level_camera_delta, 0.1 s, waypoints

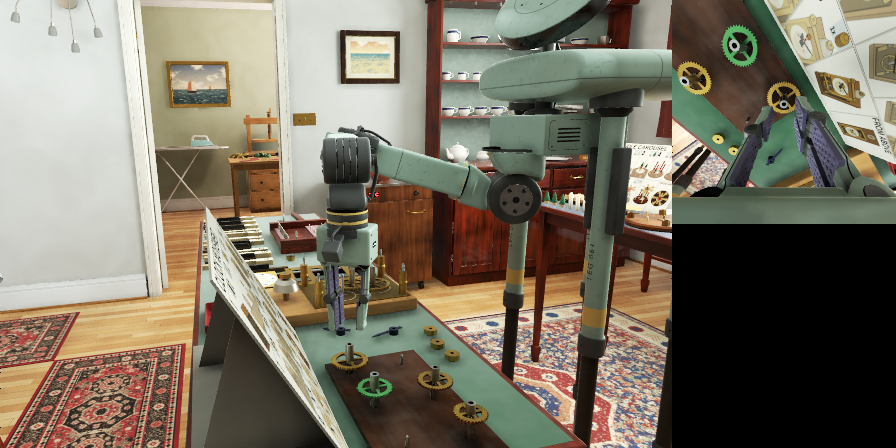R 14 309 723, 0 100 0, -95 0 33, 28. Base. Camera 415, 0 22 98, 100 2 0

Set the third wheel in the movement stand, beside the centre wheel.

R500504500 B500500500
